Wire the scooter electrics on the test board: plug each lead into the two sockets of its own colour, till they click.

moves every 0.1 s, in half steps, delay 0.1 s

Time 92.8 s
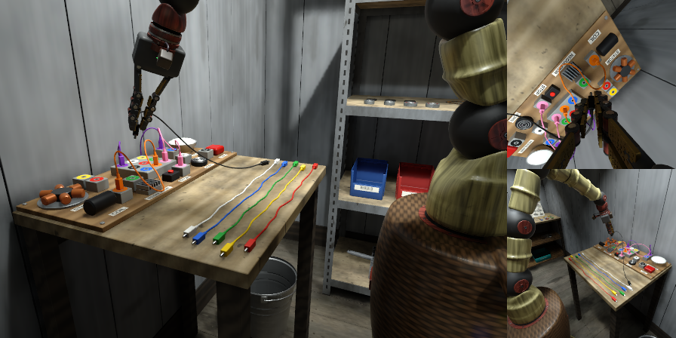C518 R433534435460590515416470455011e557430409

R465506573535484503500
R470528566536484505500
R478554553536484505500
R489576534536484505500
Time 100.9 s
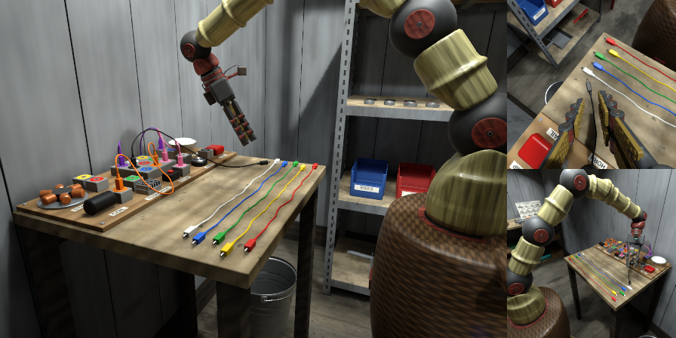C518 R493556491550586508524494403025e541447438

R541540516493478468500
R527536512493480468500
R515528506493482472500
R508516504497486480500
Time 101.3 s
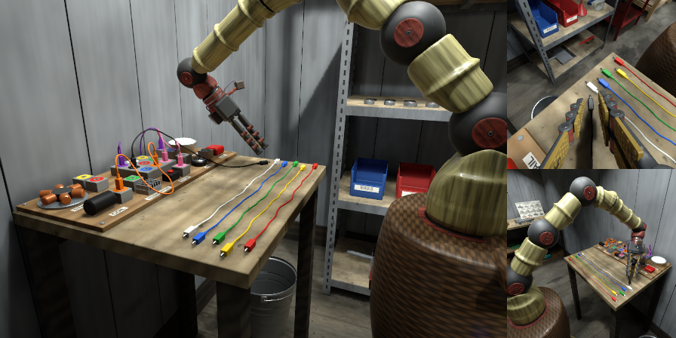C518 R500564494567574511536481408025e533456442

R506506501499492488500
R504498499
hold
hold
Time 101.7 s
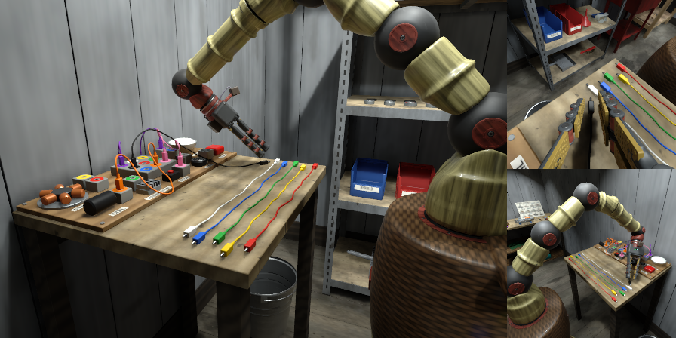C518 R501566495572569514539477411025e529460443

hold
hold
R502498499
R500498497
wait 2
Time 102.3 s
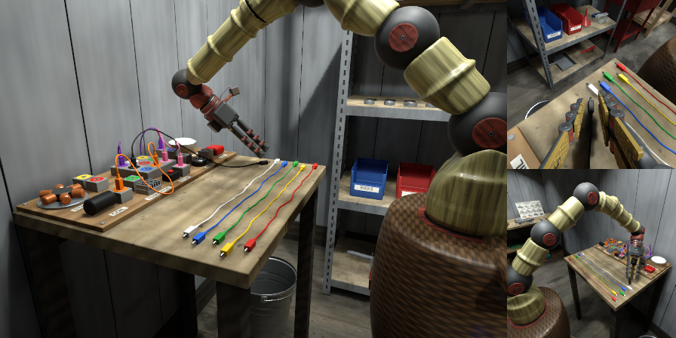C518 R501566494571569514539477411025e529460443

R503496500
hold
R502502499500500500492
R504512495500502500500
R504520495
R503522498
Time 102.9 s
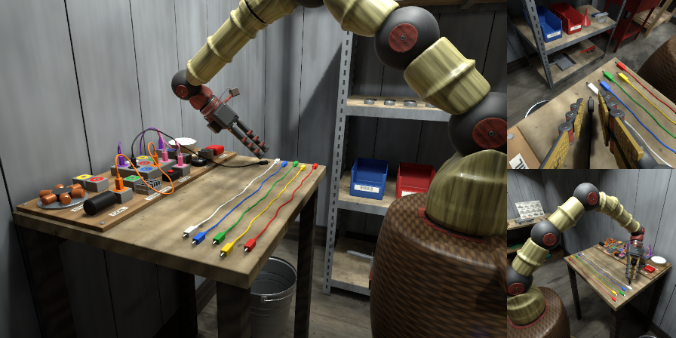C518 R501567494571569513538477410024e529461443

R502518499500500500495
R502514499
R502508499
hold
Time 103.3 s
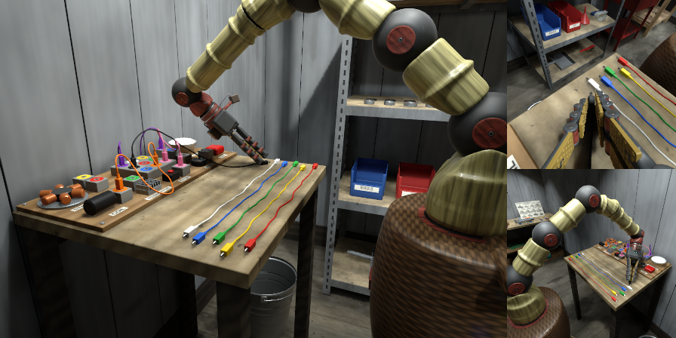C518 R501571494572568513538477410014e527463443

R503500500
R503498500500500503486
hold
R503498500500500500500
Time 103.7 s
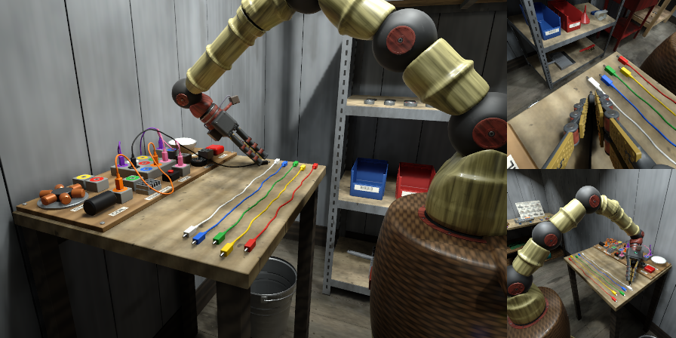C518 R501572494571569513538478410012e527463443

hold
hold
hold
hold
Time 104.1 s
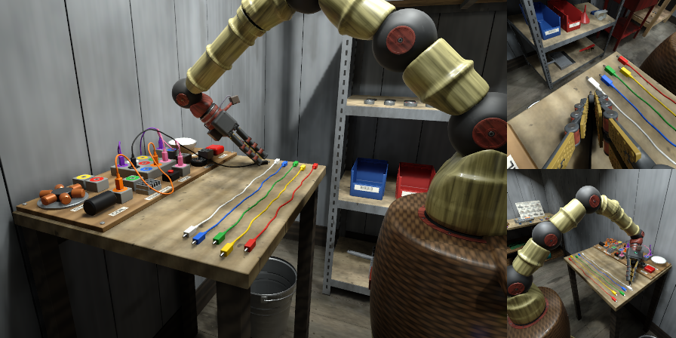C518 R501572494572569513538477410011e527463443

hold
R501488502497502510500
R501472504496502518500
R497446510493504531500
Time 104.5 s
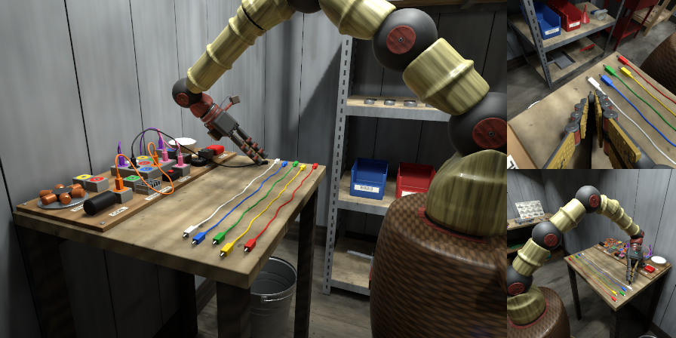C518 R501571494571570512538477410011e528462443

R493426513491506535500
R483418521489508539500
R475424527489508539500
R469430535489508539500
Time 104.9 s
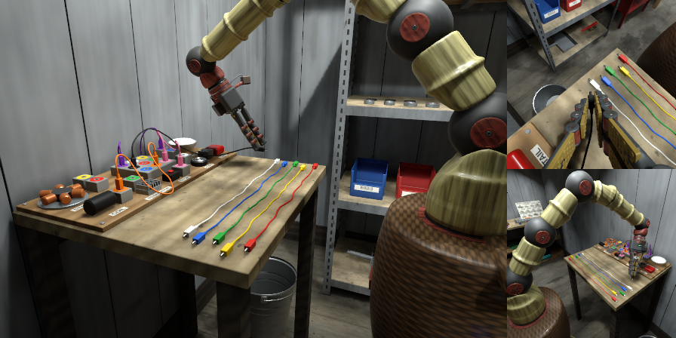C518 R498557497550587504539482410011e543447443

R467436539491506537500
R462442542491506537500
R459448542489506539500
R456456544491508540500
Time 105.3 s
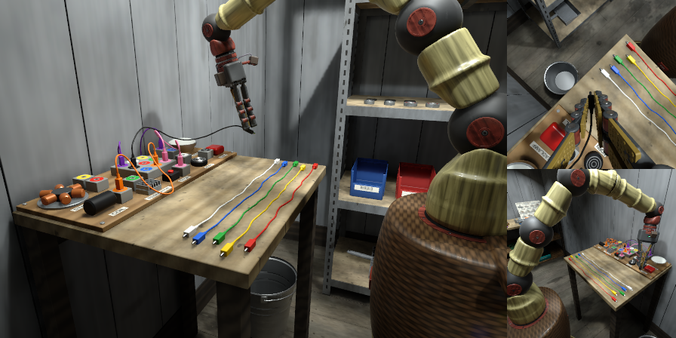C518 R491546504528596497539486409011e550444445

R453460547491508540500
R450466547492508539500
R448470541491506537500
R443474521489506539500
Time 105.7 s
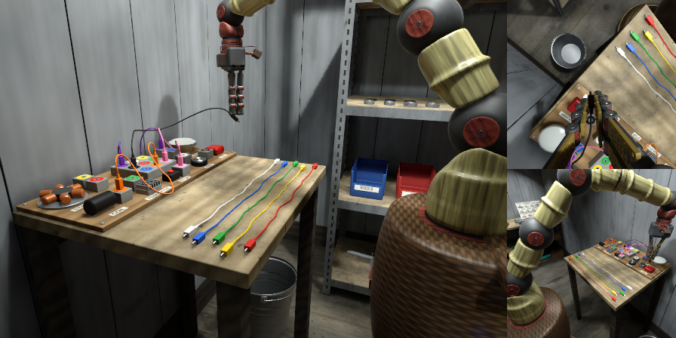C518 R481538514501599489537490408011e555443450

R442478500491506540500
R449488467491508540500
R459502441491508540500
R470526435491508540500
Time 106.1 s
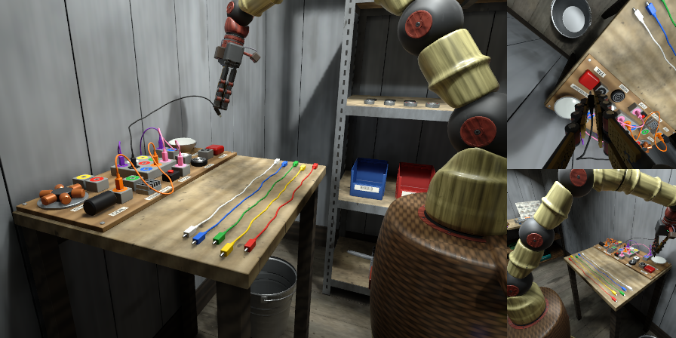C518 R470535515474595483535493407011e558442452

R479548443489506539500
R491570462489506539500
R498582478488506537500
R505576491492506532500
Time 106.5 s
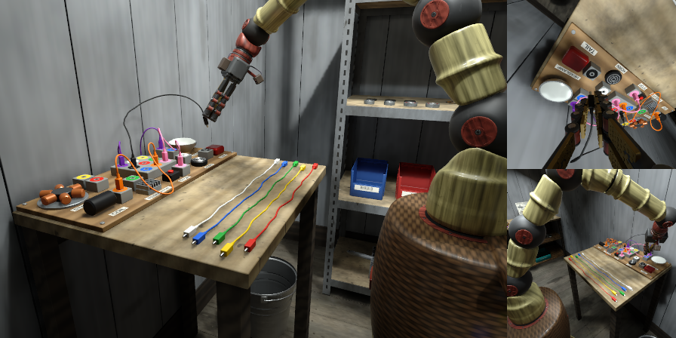C518 R464545504445581479531497405011e564440450

R505560494493506523500
R505538494497504512500
R502522493
R502510493
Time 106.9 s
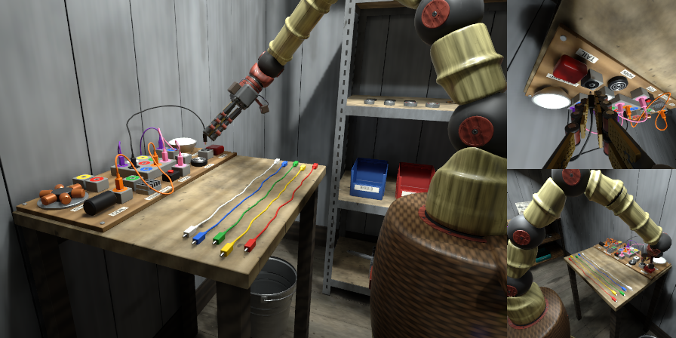C518 R465556504433571478529497404011e564443454

hold
Re491502512
R502496499
hold
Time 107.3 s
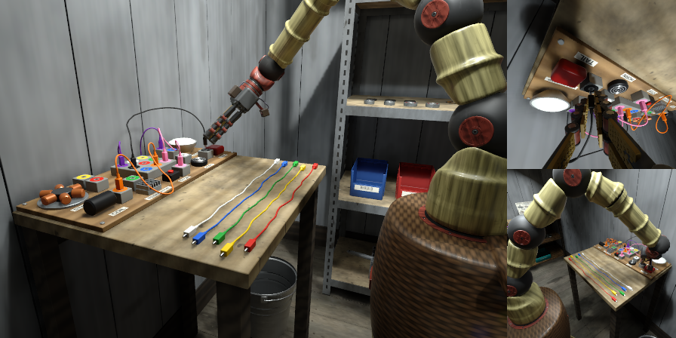C518 R465557503433571478529497404011e563443454

hold
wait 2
R502496496
R501496494
hold
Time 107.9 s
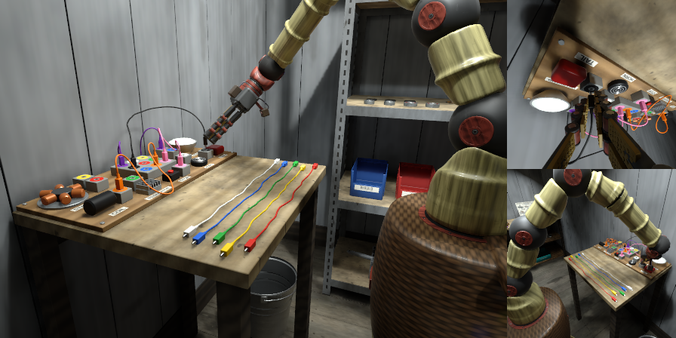C518 R465558503433571478529497404011e563443454

hold
hold
R502500496
R501506494
R501510494
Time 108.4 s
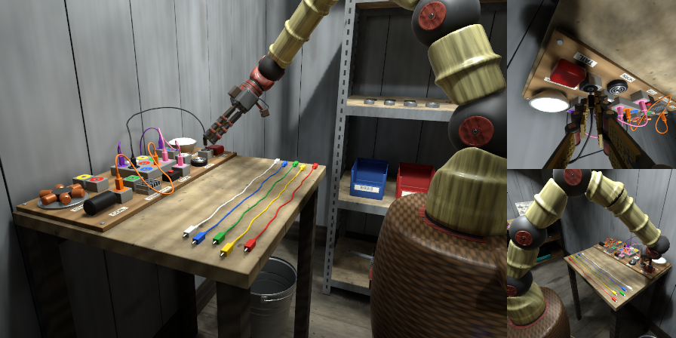C518 R465558503433571478529497404011e563443454

R500510497
R500512497
R502518499
R502524496
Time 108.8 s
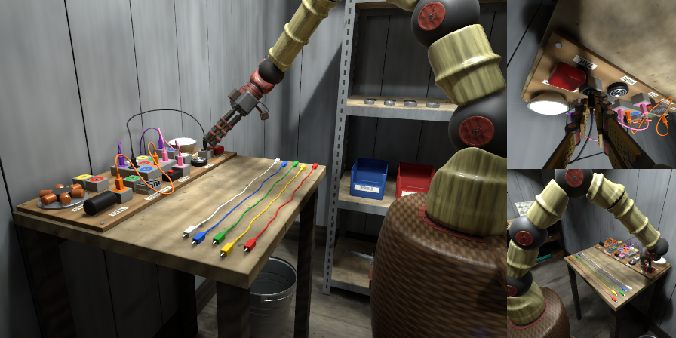C518 R465560503433571478529497404011e562444455

R502528496
R500534497500500497500
R500532497
R499532496
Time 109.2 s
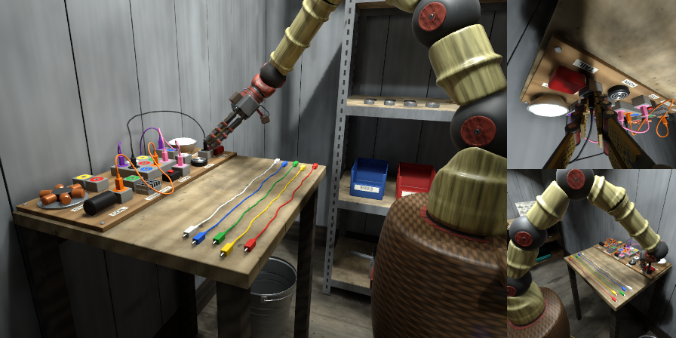C518 R465562503431569477529498404011e561445457

R499532496
hold
hold
R499514496
R499498496
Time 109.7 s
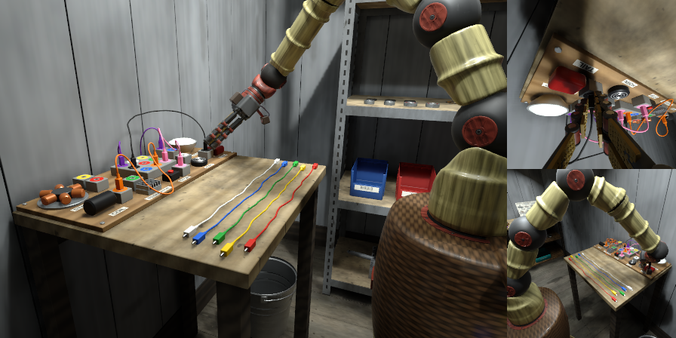C518 R465562503431569477529498404010e561446457

R499494496
hold
hold
R502494496500500500511
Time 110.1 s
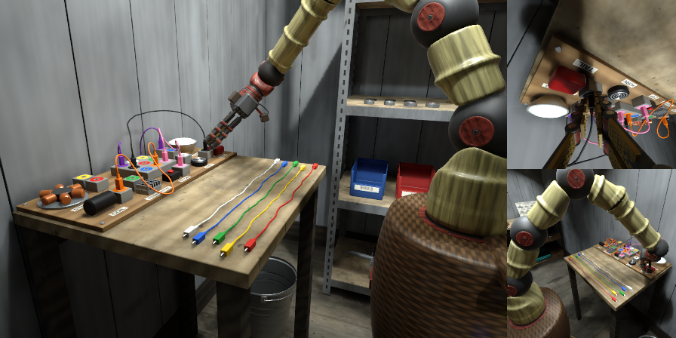C518 R465562503433571478529497404011e562445456

hold
hold
hold
hold
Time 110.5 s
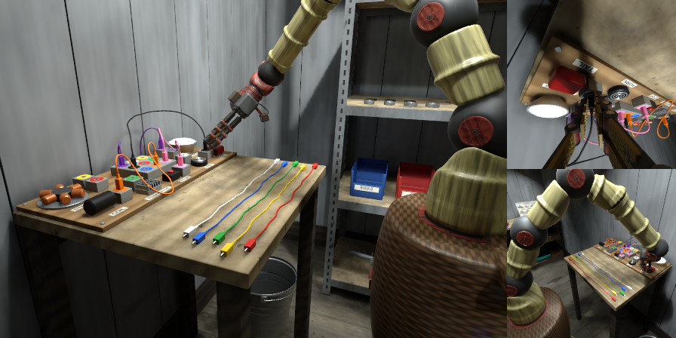C518 R465561503434571478529497404015e562444455

hold
hold
R504486499
R507472499501500502503
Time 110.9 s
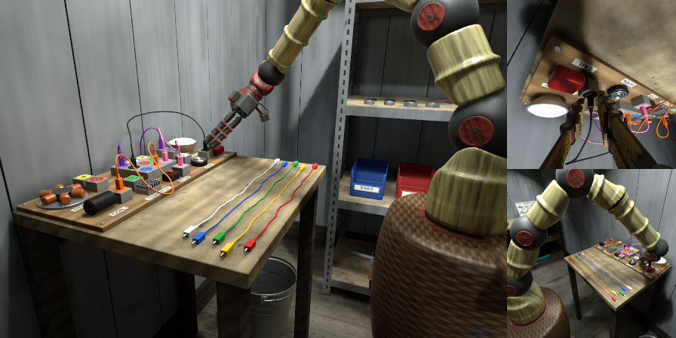C518 R465561503434571477529497404022e562444455

R504448499
R500434497
R488426494
R480430488499500498500
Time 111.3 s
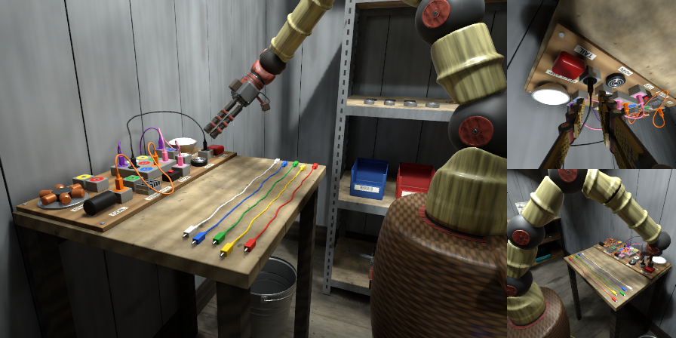C518 R465551503433571478529498404025e565441452

R482430481495506496500
R489434470489512493500
R502452450483518488500
R507470434478522484500
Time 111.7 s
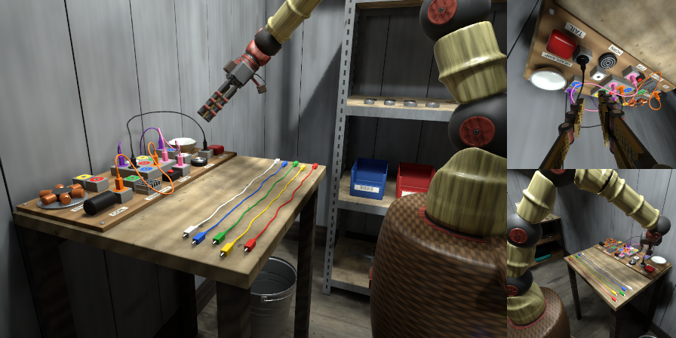C518 R462538499434572478523492403025e567436446

R509490424475524484500
R508496425475524484500
R508500425476524483500
R508498425476524483500
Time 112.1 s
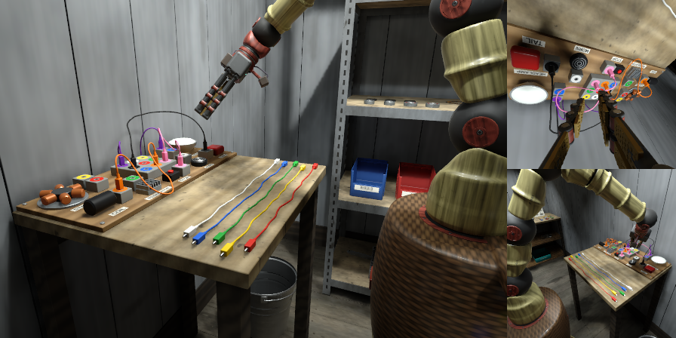C518 R464536484439576477504473404025e570431437

R509496424475524484500
R509498424475524484500
R508500425475524481500
R506498427475524481500
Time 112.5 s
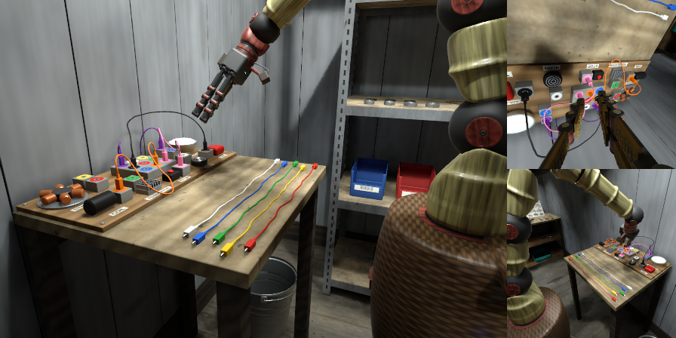C518 R465536469444579474483458411025e573428430

R509498427475524484500
R509500427475526484500
R509504427475526484500
R507510428474524482500
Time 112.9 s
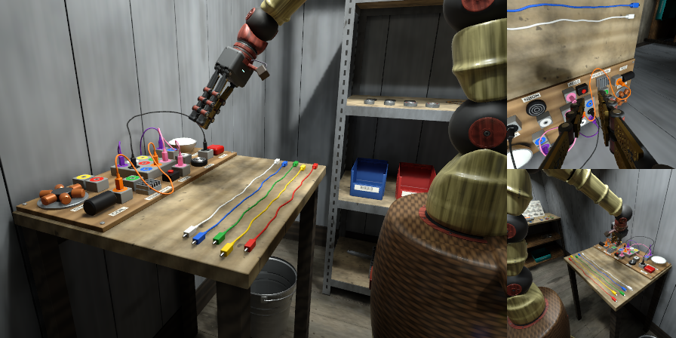C518 R466537454449581470462448424025e575426423

R507514431475524484500
R508518433476524483500
R508522433476524483500
R510522434475524484500
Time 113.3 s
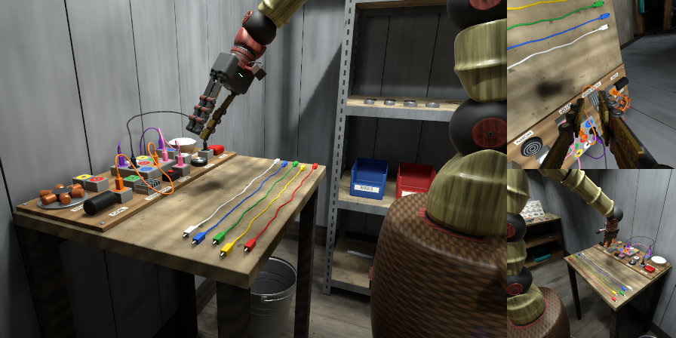C518 R467541439453581465443442442025e575425420

R510522434475524484500
R508522435475524484500
R508524435475524484500
R507522434475526484500
